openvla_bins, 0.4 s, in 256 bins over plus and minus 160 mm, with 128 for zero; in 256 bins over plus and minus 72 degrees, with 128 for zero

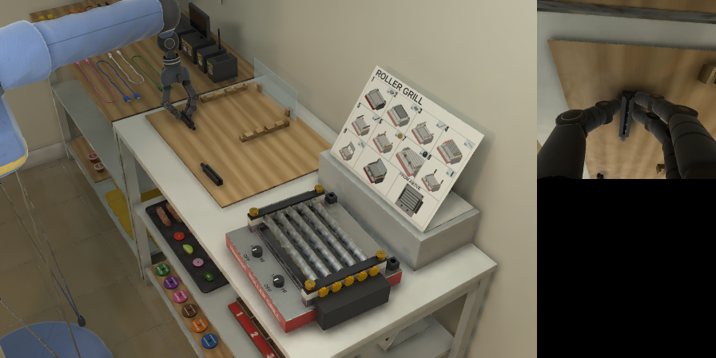R -317 -246 2278, 12 88 47, 85 -33 41, 18, tips 0 -20 177, 15 22 178, -15 21 178. Base. Camera 2160, 0 -78 -63

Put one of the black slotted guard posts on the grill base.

129 126 126 128 128 128 1 128 141 121 128 119 124 128 119 124 128 128 128
